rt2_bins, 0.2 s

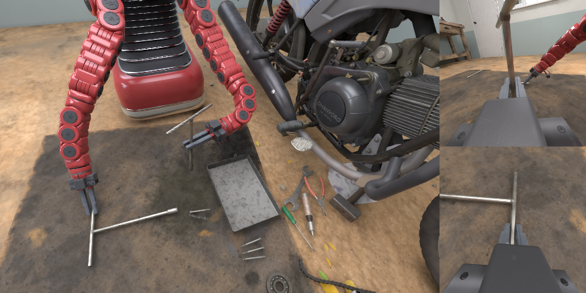R 687 -378 23, 65 -5 -75, -8 -100 0, 12. L 666 5 230, 26 -96 -1, -97 -26 0, 10. Camera 1141 -82 794, -59 26 -77, 35 93 4

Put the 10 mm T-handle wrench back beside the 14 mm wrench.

0 131 134 128 128 127 115 255 128 128 128 128 128 128 255
